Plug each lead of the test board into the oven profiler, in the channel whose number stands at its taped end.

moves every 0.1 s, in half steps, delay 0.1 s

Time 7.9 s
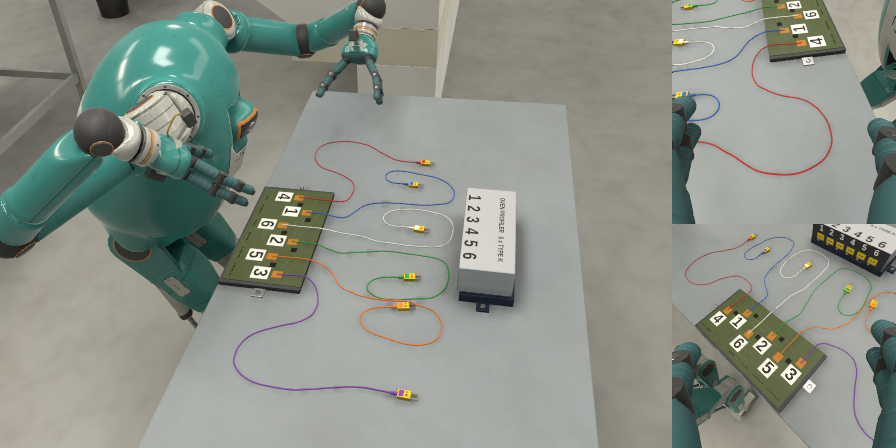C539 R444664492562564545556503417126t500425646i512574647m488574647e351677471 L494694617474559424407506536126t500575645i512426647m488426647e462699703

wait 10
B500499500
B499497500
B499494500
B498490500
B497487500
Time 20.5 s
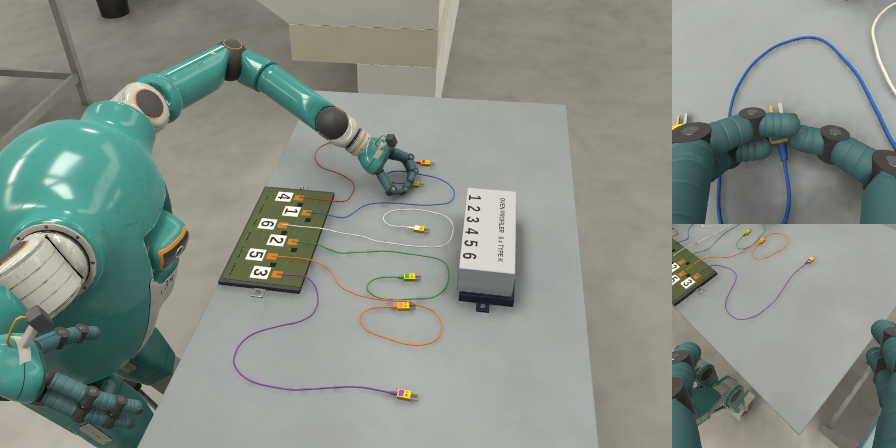C539 R423664386563564544555503417126t500425646i512574647m488574647e330677366 L530728570576563487464526410001t500511629i512502626m488484631e426672618

hold
hold
L502502501
L502494501
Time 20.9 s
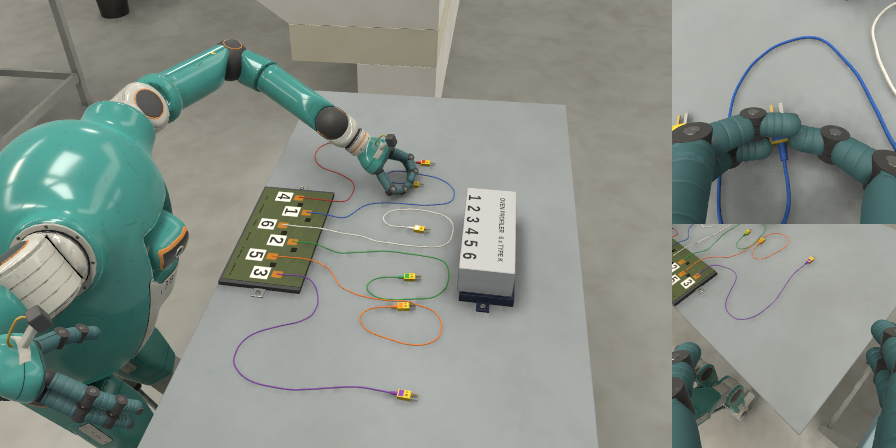C539 R423664386563564544555503417126t500425646i512574647m488574647e330677366 L530728570576563487464526410001t500512629i512502626m488484631e426672618

L502480501
L500466500t500486492i500503499e498474503
L500462500t500490495i500500501m500516492e498470503
L500464500t500494497i500498502m500513494
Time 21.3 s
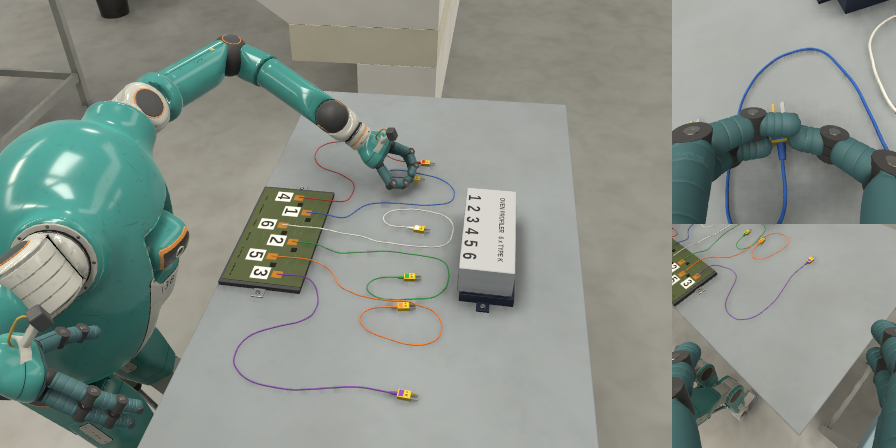C539 R423664386563564544555503417126t500425646i512574647m488574647e330677366 L530723571576563487464525410001t500511629i512502626m488484632e426669618

L500474500m500513493
Lt500493495
hold
hold
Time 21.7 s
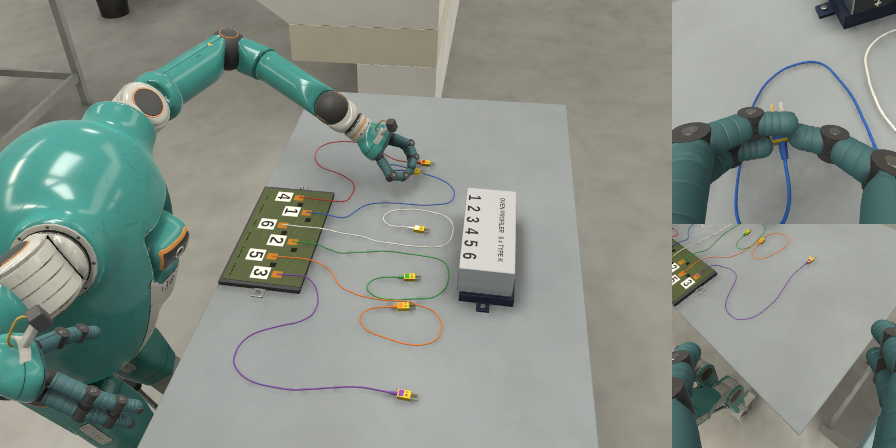C539 R423664386563564544555503417126t500425646i512574647m488574647e330677366 L530719571576563487463525410002t500512630i512501628m488485632e426665619

L507498486
L515496471
L523494455
L529494443
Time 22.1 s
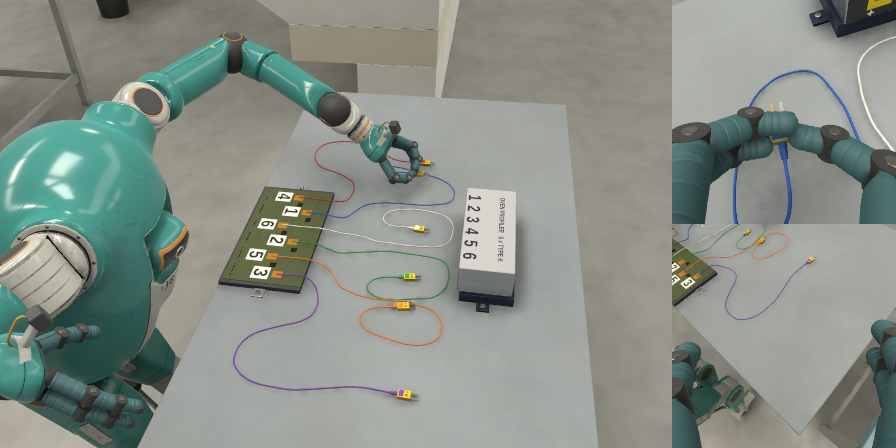C539 R423664386563564544555503417126t500425646i512574647m488574647e330677366 L532719567576564487463525410002t500512630i512501628m488485632e428667618

L537494428
L538496419501500498500
L534500414503500499500
L527504414
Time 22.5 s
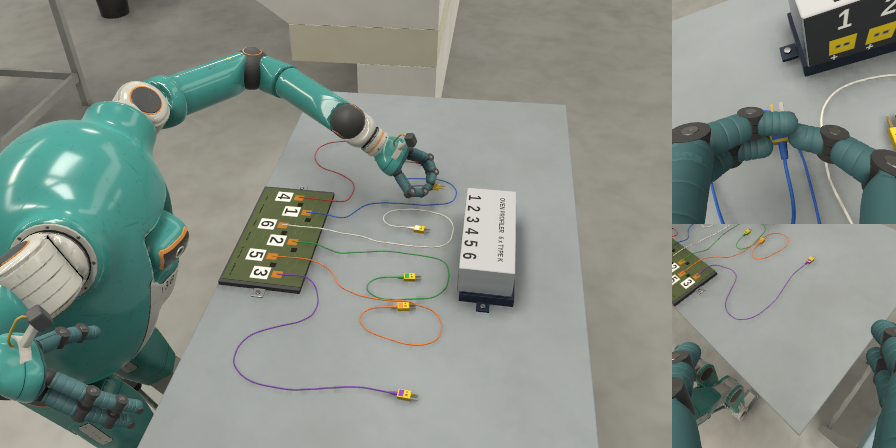C539 R423664386563564544555503417126t500425646i512574647m488574647e330677366 L540718551576563487463526411002t500512630i512501628m488485632e439673610

L518506423e547520452
L509506436e534514460
L509504458e522510471
L510502475
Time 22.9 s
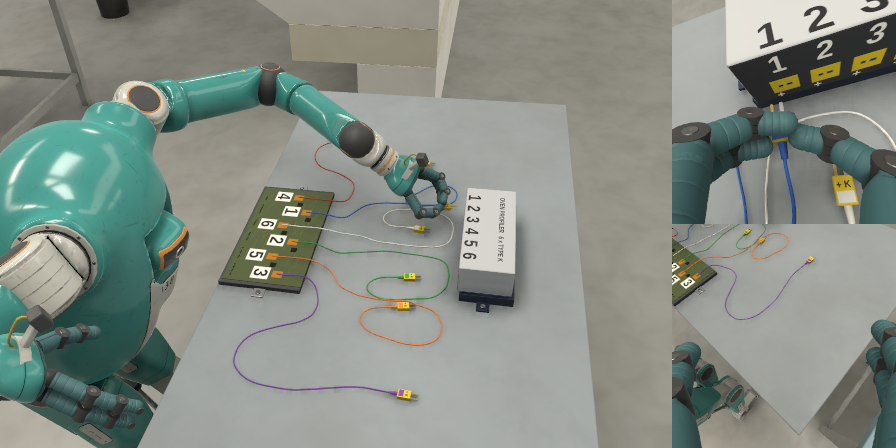C539 R423664386563564544555503417126t500425646i512574647m488574647e330677366 L544719535576564487463526411002t500512630i512501628m488485632e450678599

L507504490
L502502497
hold
hold
L504500501500498500500
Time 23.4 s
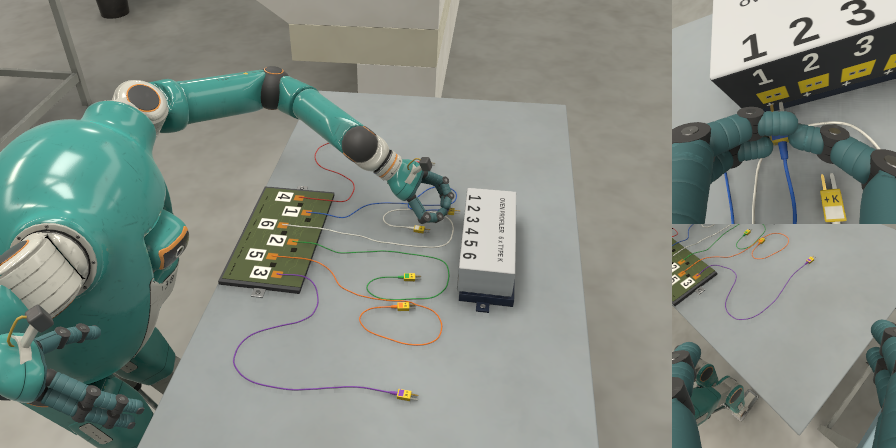C539 R423664386563564544555503417126t500425646i512574647m488574647e330677366 L545719533576564487463526411002t500512630i512501628m488485632e452679597

L510502500503496499500
L510502500
L506500499
L506500499
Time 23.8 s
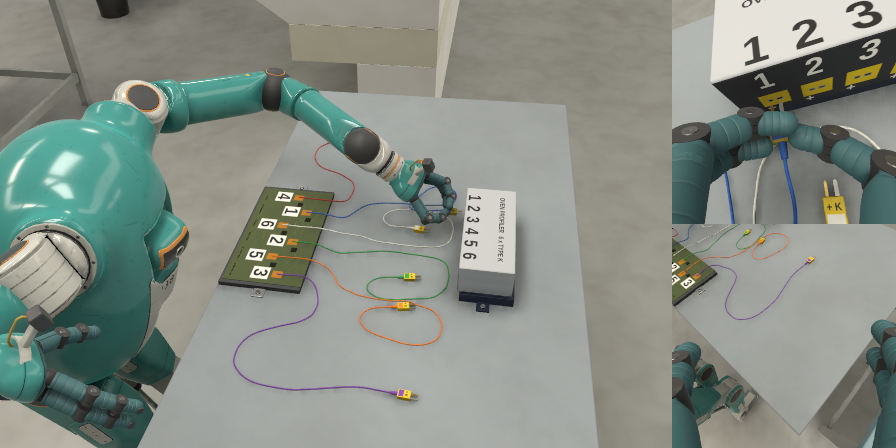C539 R423664386563564544555503417126t500425646i512574647m488574647e330677366 L547720533576564490465527410002t500512630i512501628m488485632e453680595

hold
L504500498
L506500499
L506500499
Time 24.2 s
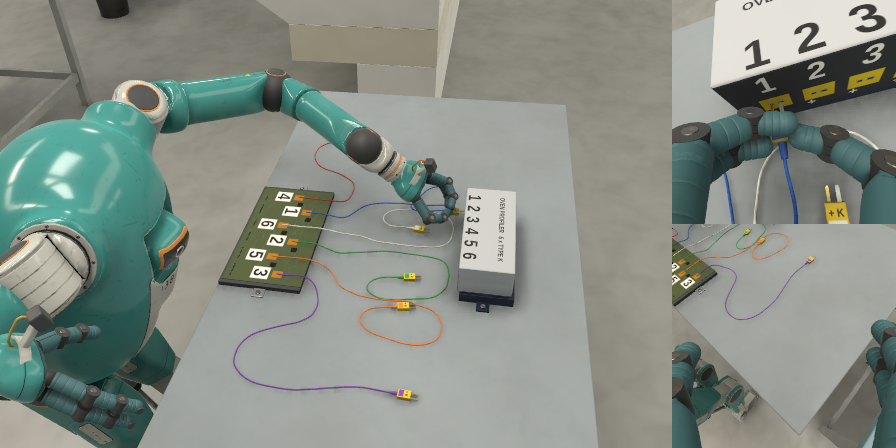C539 R423664386563564544555503417126t500425646i512574647m488574647e330677366 L548719533576564489465527410002t500512630i512501628m488485632e453680595

L504500501
Lt500491495i500501499m500514492
Lt500490493i500502498m500515491
L503500499t500488492i500503497m500516490
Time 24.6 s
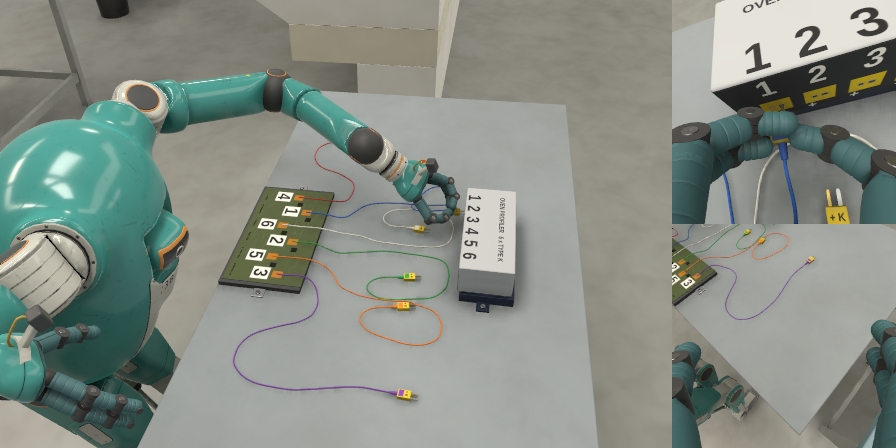C539 R423664386563564544555503417126t500425646i512574647m488574647e330677366 L548719533576564489465527410002t500512630i512501628m488485632e454680594

Lt500487491i500504497m500518489
Lt500485490i500505497m500519489
Lt500484488i500506496m500520487
L506500499m500521487
L508500498t500483488
Lt500483489
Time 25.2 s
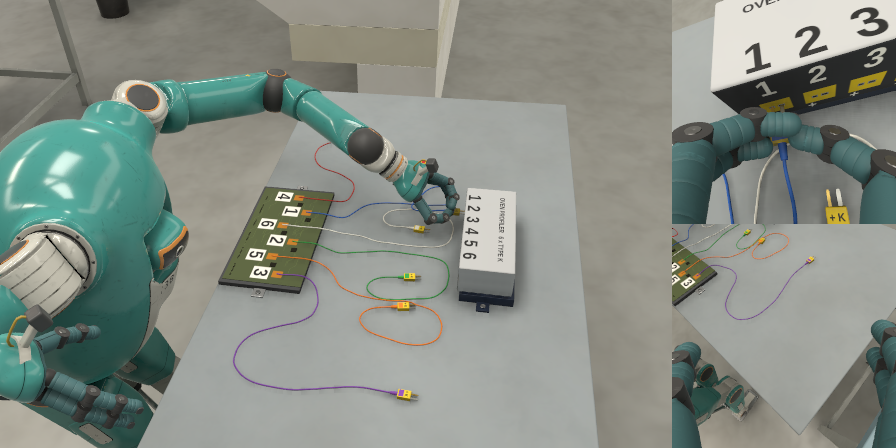C539 R423664386563564544555503417126t500425646i512574647m488574647e330677366 L548719533576564489465527410001t500511630i512503626m488485632e454680594

L508500498
L510500500
L509500497
hold
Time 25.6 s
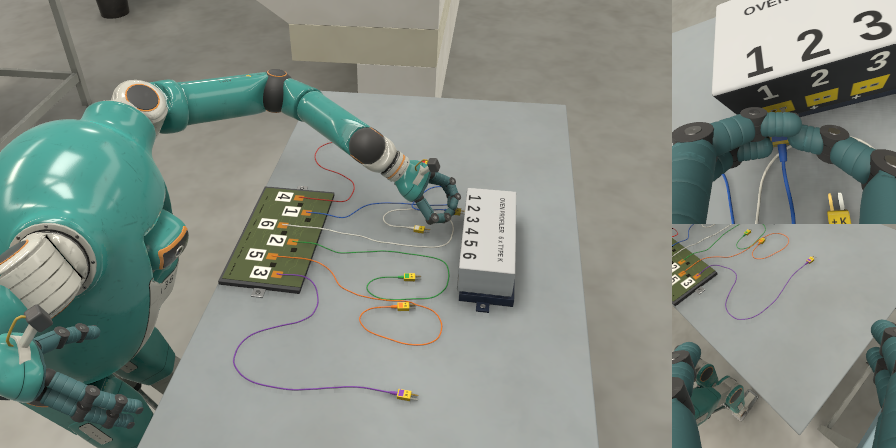C539 R423664386563564544555503417126t500425646i512574647m488574647e330677366 L549719533576564490465527410000t500511630i512503626m488485632e454680594

Lt500486490m500512494
Lt500489492i500506497m500507497
L499500502
Lt500489492m500507497
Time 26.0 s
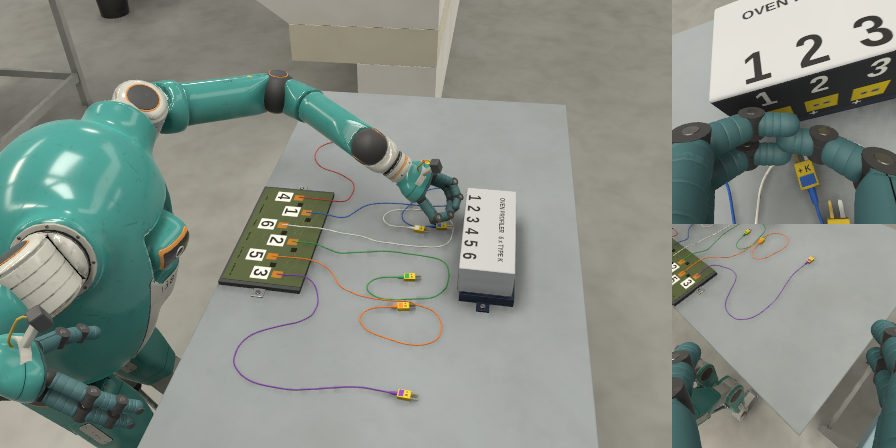C539 R423664386563564544555503417126t500425646i512574647m488574647e330677366 L550719533576564489465527410000t500504626i512502626m488498626e455680593

Li500507497m500507497
hold
L490498500500496500500t500492494i500503499m500504498
L477496501498492499500t500504499i500491502m500493501
L468500500497486498500t500515502i500481504m500483504
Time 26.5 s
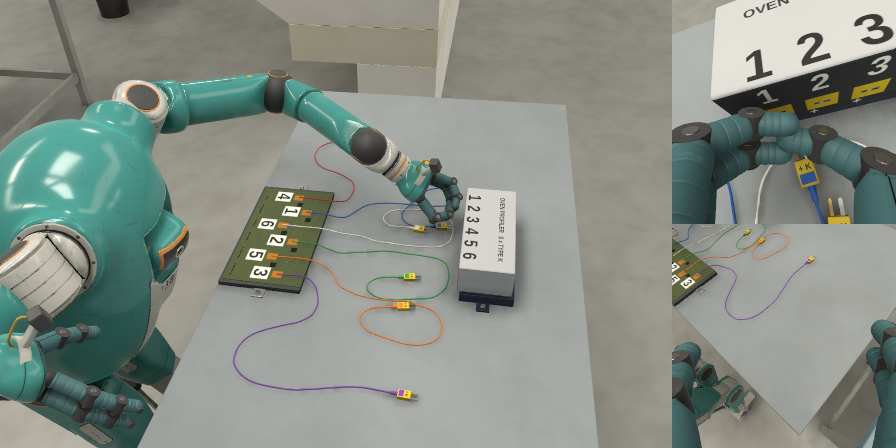C539 R423664386563564544555503417126t500425646i512574647m488574647e330677366 L549719533576564490466527410000t500504627i512501626m488499627e454680593

L466506496497482498500t500518502i500479504m500482503
L475510495497484498500i500484503m500486503
L486514495498490499500t500507501i500492501
L495512497i500498500
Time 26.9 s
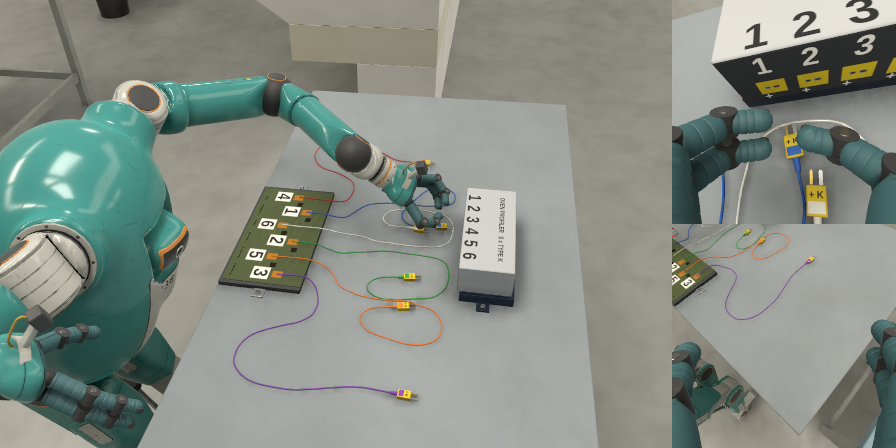C539 R423664386563564544555503417126t500425646i512574647m488574647e330677366 L543720533578562497475526407016t500517629i512484630m488484630e453683594

Lm500499500
Lt500499500
Li500501500m500501500
L500500500
L500504500
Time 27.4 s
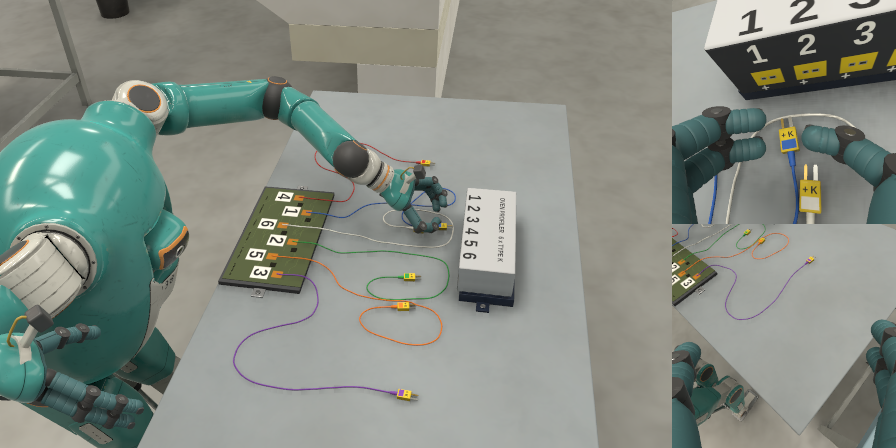C539 R423664386563564544555503417126t500425646i512574647m488574647e330677366 L542722532578562499478526406024t500521629i512480630m488480631e453684593

L500512500
L499520502
L501524503498500499500
L502524501
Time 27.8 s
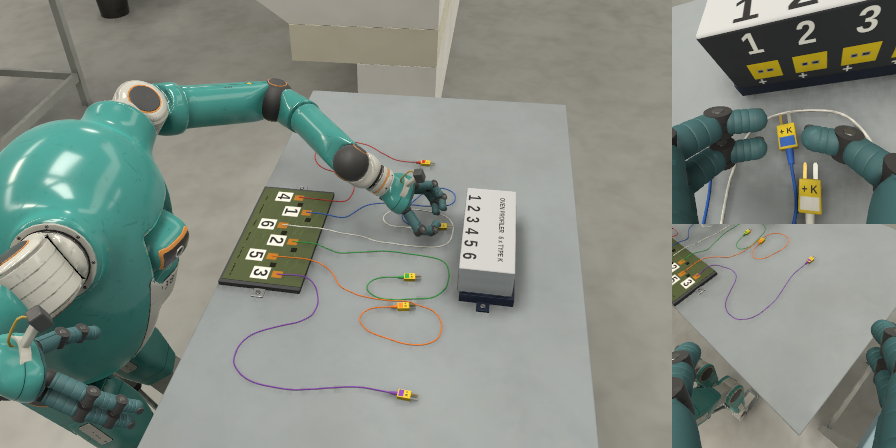C539 R423664386563564544555503417126t500425646i512574647m488574647e330677366 L542725532578562499478525406023t500521629i512481630m488481630e453685593

L500520500
L498516499
L500512500
L500510500
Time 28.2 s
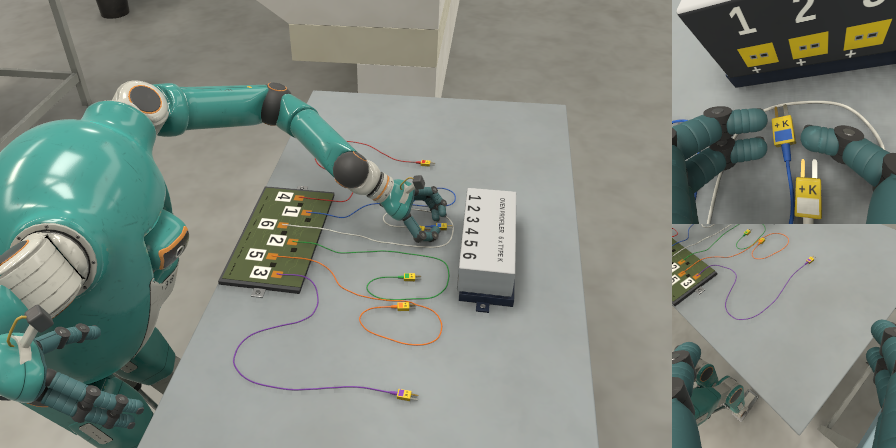C539 R423664386563564544555503417126t500425646i512574647m488574647e330677366 L542728532579562498478525406022t500520629i512481630m488481630e452688593

hold
Lt500501501
hold
L501508503t500500501i500501500m500502500
Lt500496501i500505500m500505500
L503508502
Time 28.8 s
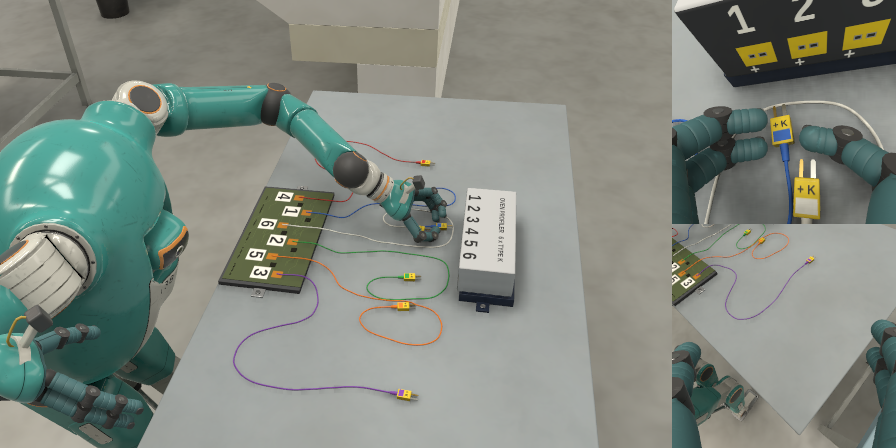C539 R423664386563564544555503417126t500425646i512574647m488574647e330677366 L542728532579562498478524405021t500519629i512481630m488482630e452688593

Lt500496500i500505500m500505500
Lt500496500i500505500m500505500
Li500505500m500505500
Lt500500501i500505500m500505500
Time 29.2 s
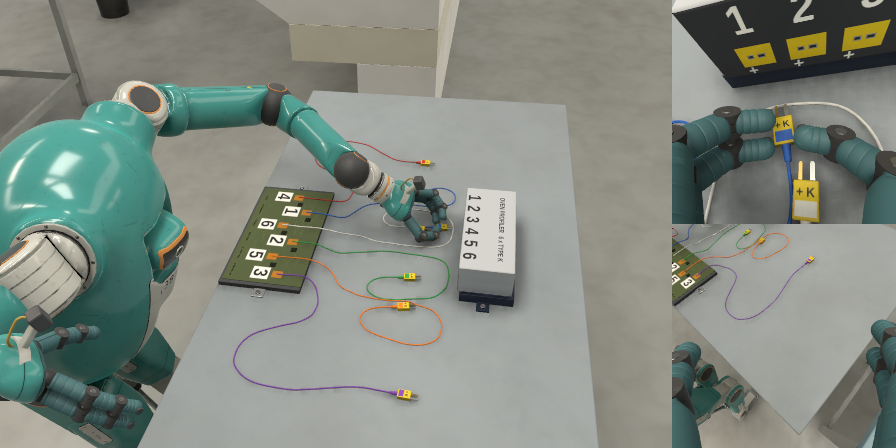C539 R423664386563564544555503417126t500425646i512574647m488574647e330677366 L543728532579562498478524405011t500515629i512487630m488487630e452688593

Lt500502500i500505500m500499500
Li500505500m500499500
Li500505500
Lt500498500i500500499m500501500
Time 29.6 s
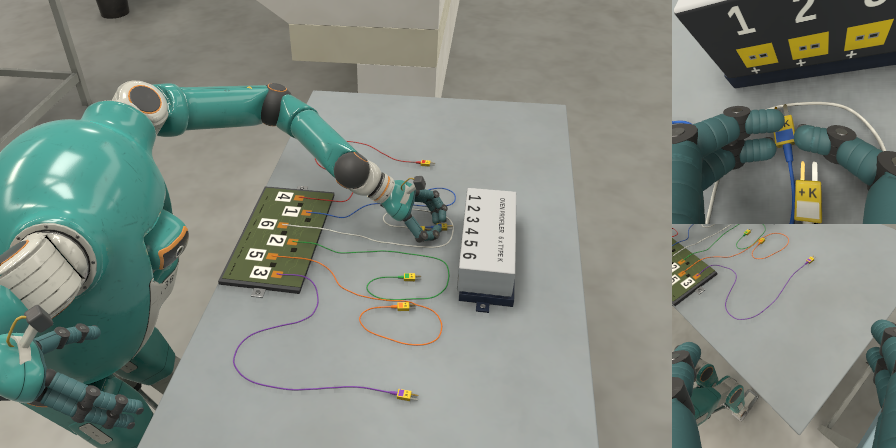C539 R423664386563564544555503417126t500425646i512574647m488574647e330677366 L543729532579562498478525406009t500516629i512493630m488487630e452688593

Lt500492496i500503497m500506497
Lt500487493i500507495m500511495
Lt500485491i500510494m500514493
Li500507496
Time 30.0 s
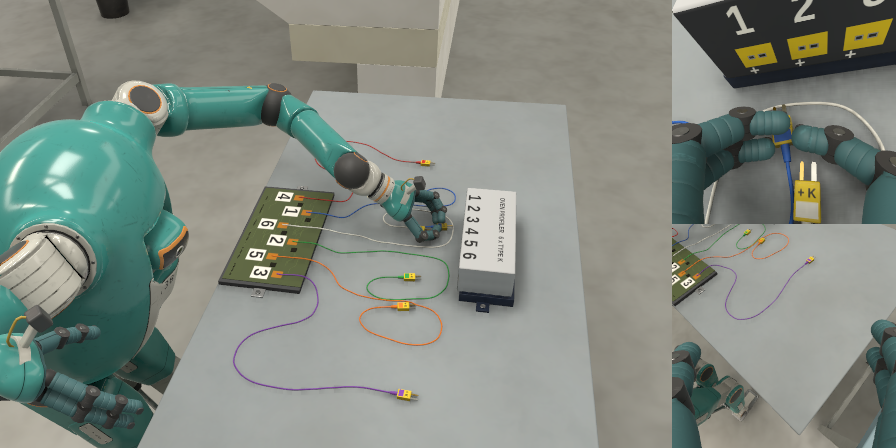C539 R423664386563564544555503417126t500425646i512574647m488574647e330677366 L543729532579562498478525406005t500514629i512497627m488486630e452688593

L501500503t500485490i500505497m500517492
L501492503t500485490i500503499
L501478503
L500462500t500489494i500501501m500516492
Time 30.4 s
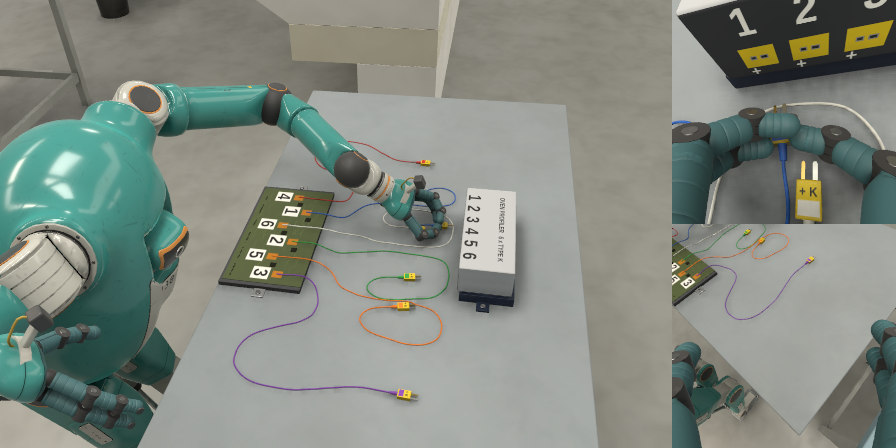C539 R423664386563564544555503417126t500425646i512574647m488574647e330677366 L543728532578562499478525406002t500512629i512502625m488485632e452687593

L500460500t500493496i500498502m500514493
L500466500t500494496
L500480500m500513494
hold
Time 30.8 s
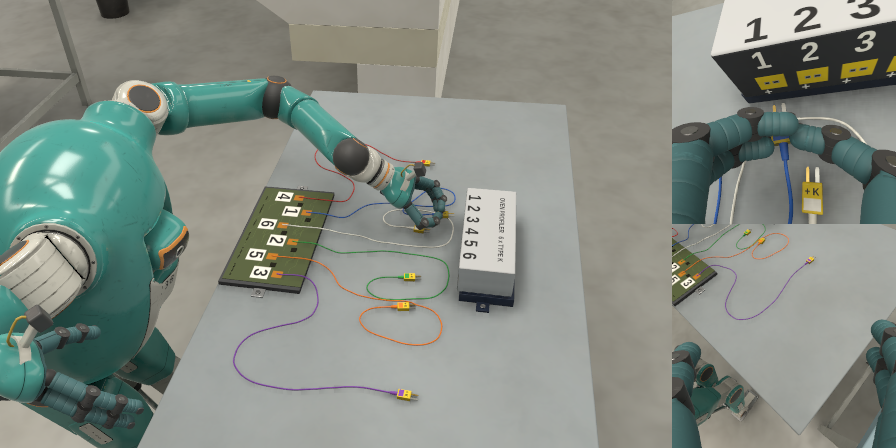C539 R423664386563564544555503417126t500425646i512574647m488574647e330677366 L543720532579562498478525406002t500513630i512501627m488486632e453684594

hold
hold
L487494505500504500500
L481490511500508500500
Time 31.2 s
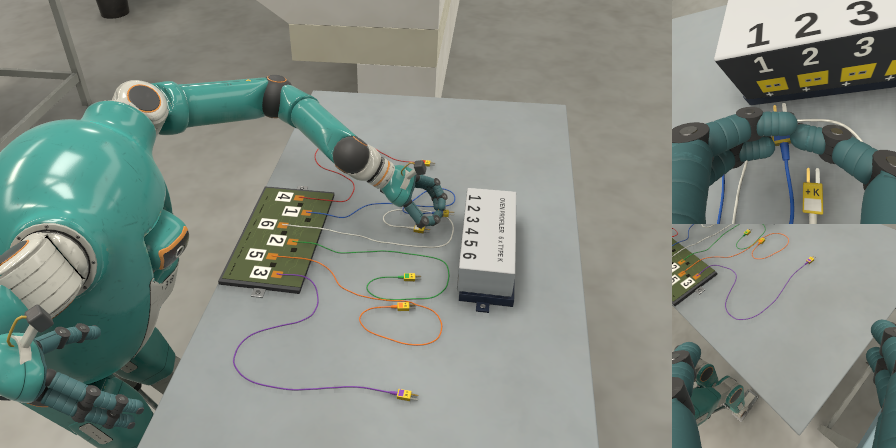C539 R423664386563564544555503417126t500425646i512574647m488574647e330677366 L542719532579562498478525406003t500513631i512500627m488486632e453683594

L499496512501512498500
L524506507503516499500
L530510501502512501500
L526506498
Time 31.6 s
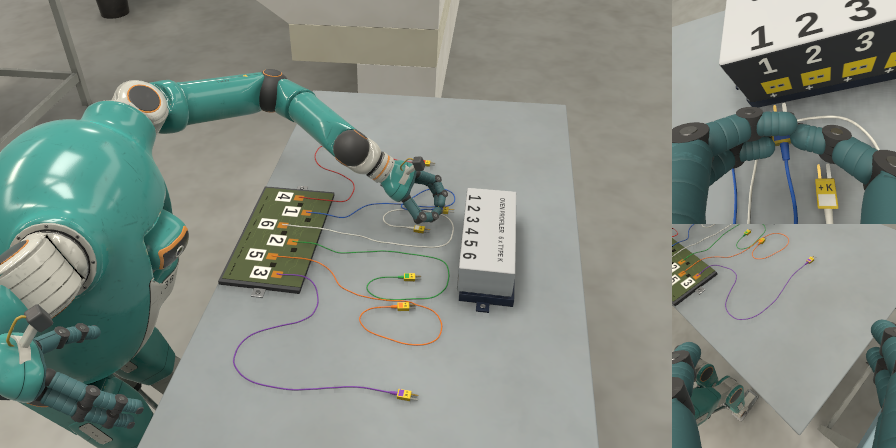C539 R423664386563564544555503417126t500425646i512574647m488574647e330677366 L544719534578562491469526408003t500513631i512500627m488486632e451681597

L514502497
hold
hold
hold
L506502499
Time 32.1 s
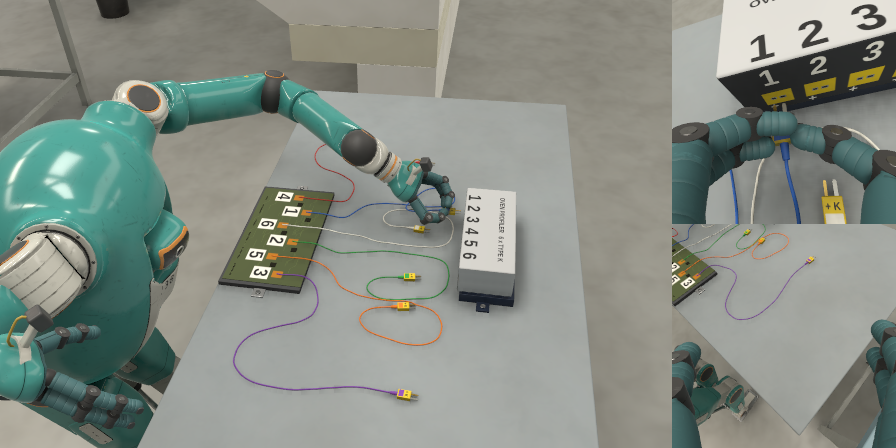C539 R423664386563564544555503417126t500425646i512574647m488574647e330677366 L546719534578562491468526409003t500513631i512500627m488486632e452681596

L508502498501500498500
L508500498
L506500499
L506500499t500492495m500513493
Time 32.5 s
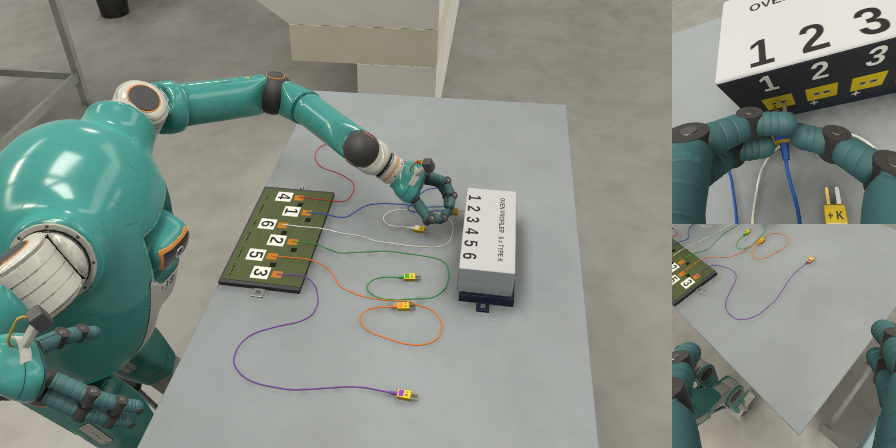C539 R423664386563564544555503417126t500425646i512574647m488574647e330677366 L548719534579561491469527409003t500513631i512500627m488486632e453682595

L506500499
hold
L506500499t500491495m500513492
Lt500492495
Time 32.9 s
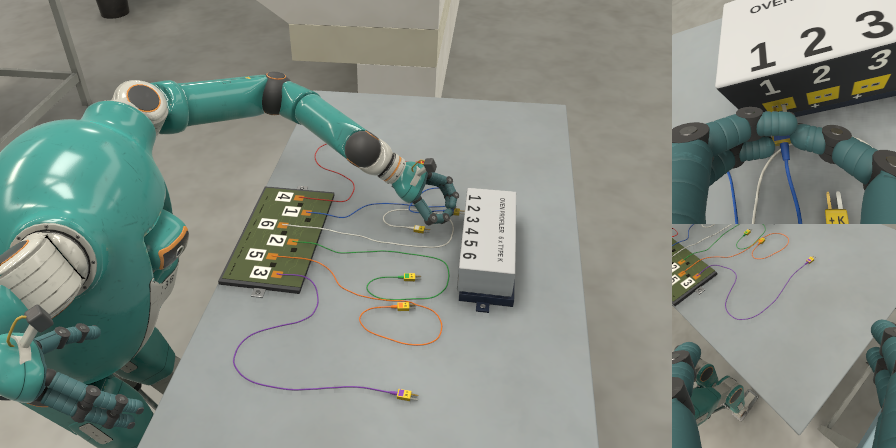C539 R423664386563564544555503417126t500425646i512574647m488574647e330677366 L548719533579561491469527409003t500513631i512500627m488486632e453682594

L503500499t500491494i500501499m500514491
Lt500489493i500502499m500515491
Lt500487492i500503498m500517490
Lt500485490i500505497m500519488
L504500501t500483489i500505497
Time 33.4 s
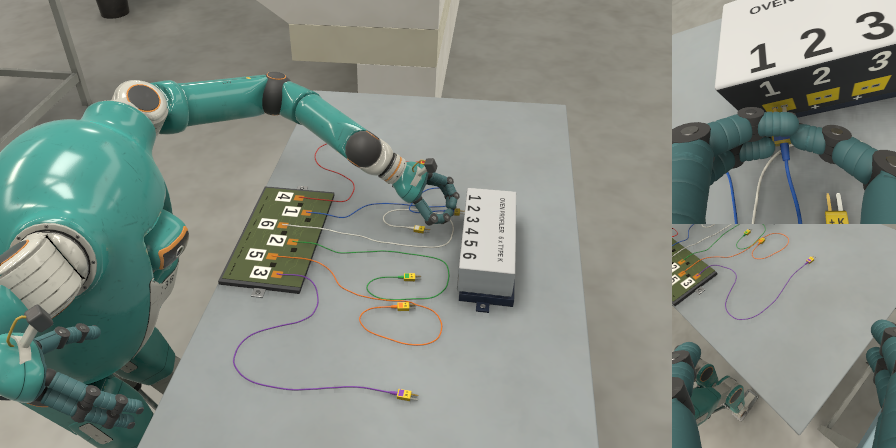C539 R423664386563564544555503417126t500425646i512574647m488574647e330677366 L549719533578561491469527409002t500513630i512502626m488486632e453682594

L506500499m500520487
L508498498i500505497m500521487
L510500500
L510500500
L508500498
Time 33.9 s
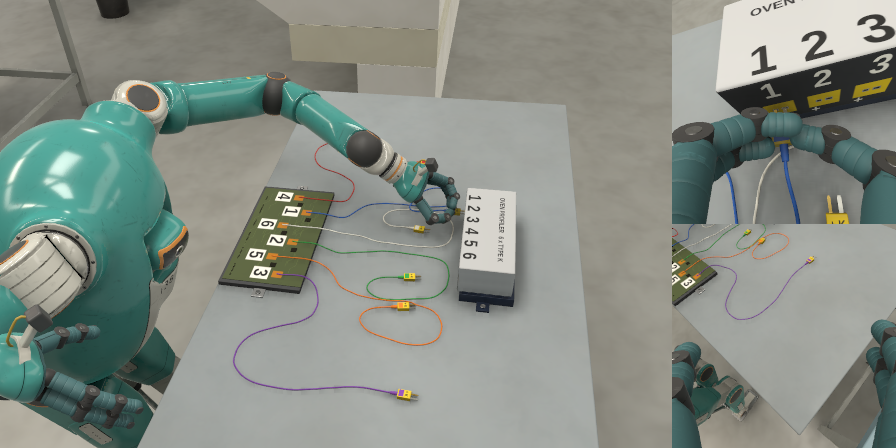C539 R423664386563564544555503417126t500425646i512574647m488574647e330677366 L549719533578561491469526409001t500513631i512503626m488486632e454682594

hold
hold
L506500499
hold
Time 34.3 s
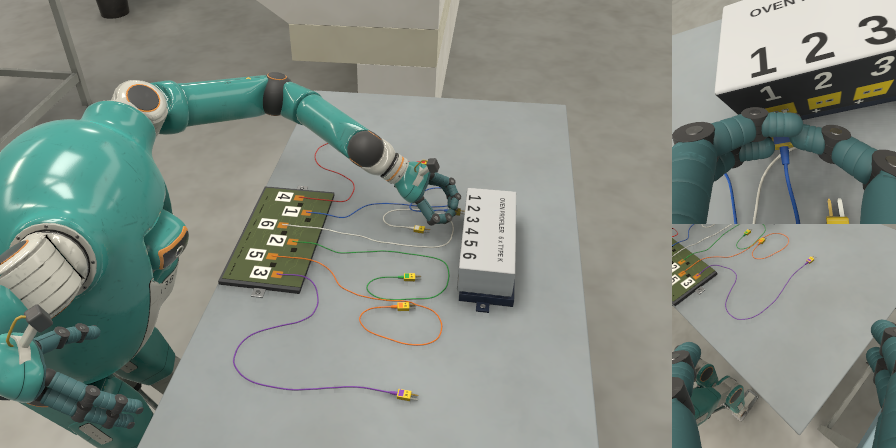C539 R423664386563564544555503417126t500425646i512574647m488574647e330677366 L550719533578562491469526409001t500513631i512504626m488486632e454682594

Lt500481487i500505496m500522486
L507500497500498500500t500480486i500506496m500523485
L507498497500496500500t500479485i500507495m500524484
L508498498501502498500
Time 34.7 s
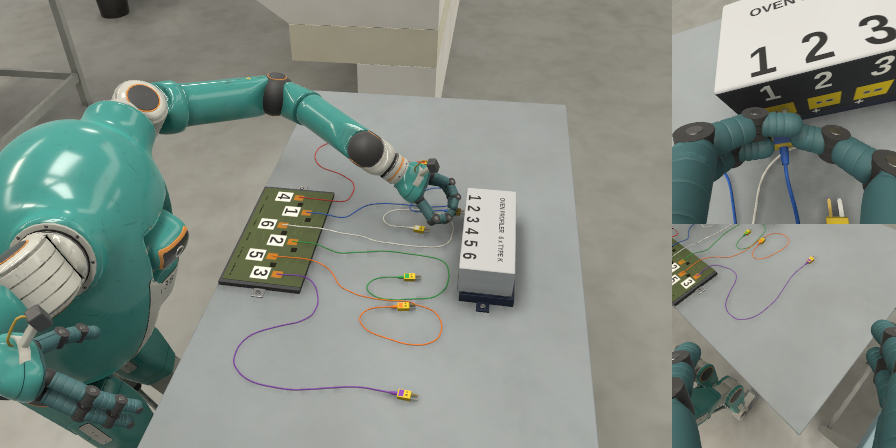C539 R423664386563564544555503417126t500425646i512574647m488574647e330677366 L550720533578562491469526409001t500512631i512504626m488486632e454682593

L509500501501508498500
hold
L510498500500498500500
hold
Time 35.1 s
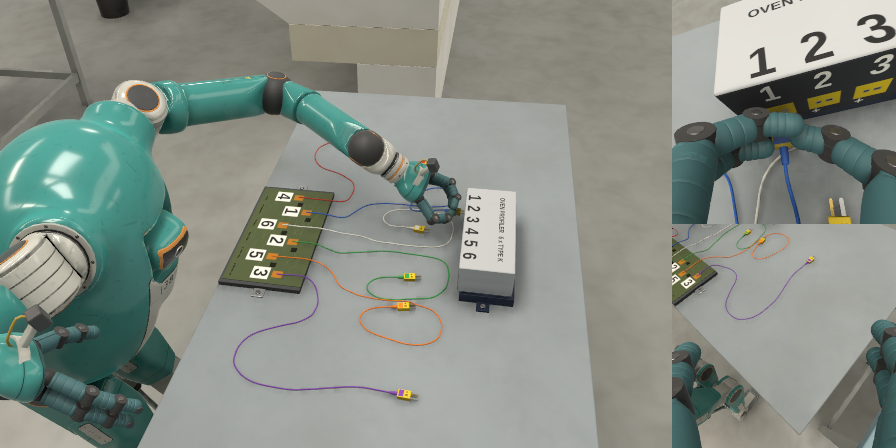C539 R423664386563564544555503417126t500425646i512574647m488574647e330677366 L550719533578562489467527409000t500512631i512504626m488486632e454681594

hold
hold
L509500497501496498500
hold
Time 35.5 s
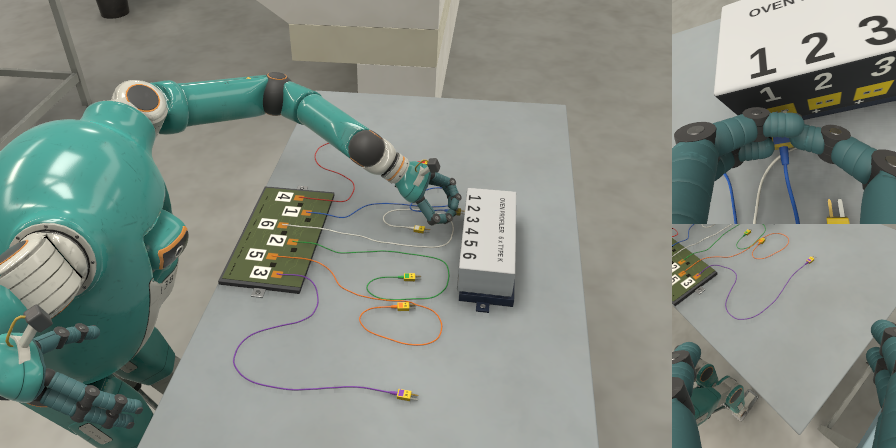C539 R423664386563564544555503417126t500425646i512574647m488574647e330677366 L550719533578562491468526409000t500512631i512504626m488486632e454681593

L511498498499502497500
L511498502501508498500
L509500501501504498500m500525483
L508500498500498500500
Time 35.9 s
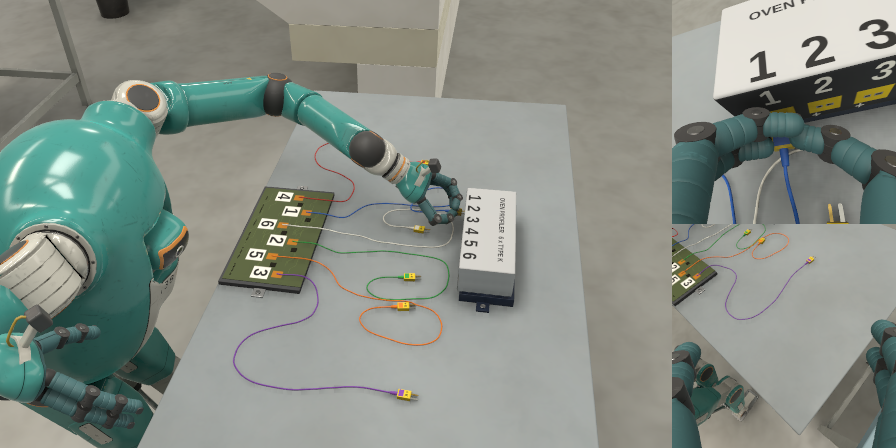C539 R423664386563564544555503417126t500425646i512574647m488574647e330677366 L551719533578562490467527409000t500512631i512504626m488486632e454681593

hold
hold
hold
hold
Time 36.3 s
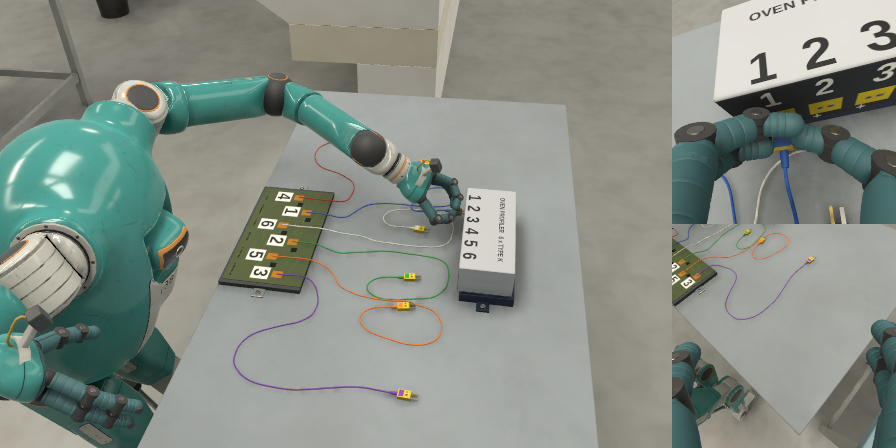C539 R423664386563564544555503417126t500425646i512574647m488574647e330677366 L551719533578562491468526409000t500512631i512504626m488486632e454681593

hold
hold
hold
L503500499501500496500t500483489i500505496m500521487
L503500499499500494500t500493496i500502498m500509496
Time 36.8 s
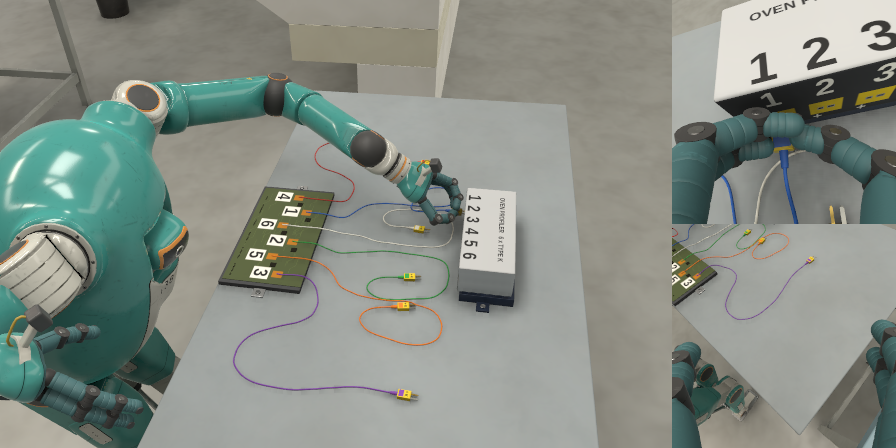C539 R423664386563564544555503417126t500425646i512574647m488574647e330677366 L551719533578562491468526409000t500512631i512504626m488486632e454681593

L500500500499500494500t500501500i500499500m500499500
L500500500500500493500t500502500i500498500m500498500
L500500500500500493500t500503500i500497500m500496500
L498500499499502494500t500505500i500496500m500495500
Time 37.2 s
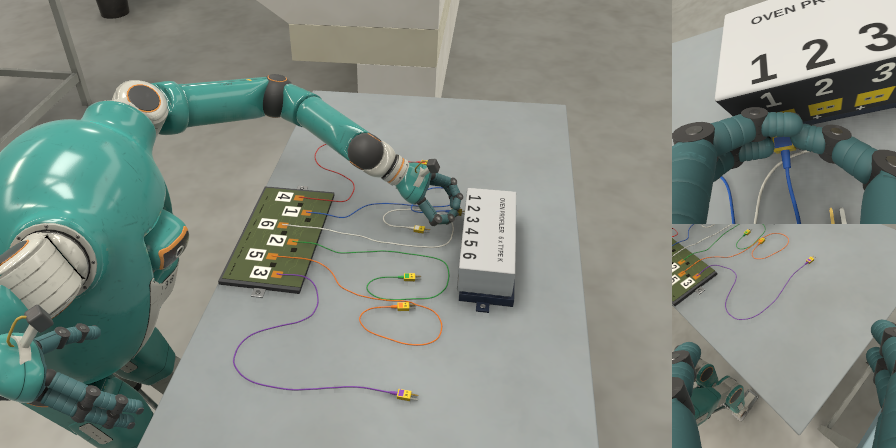C539 R423664386563564544555503417126t500425646i512574647m488574647e330677366 L551719533581558490470527409002t500513631i512503626m488485632e454683593

L494502501502504494500t500506499i500484502m500493499
L491504503509508494500t500504499i500483504m500497499
L485506504516514491500t500501499i500485504m500501499
L483506503518518488500
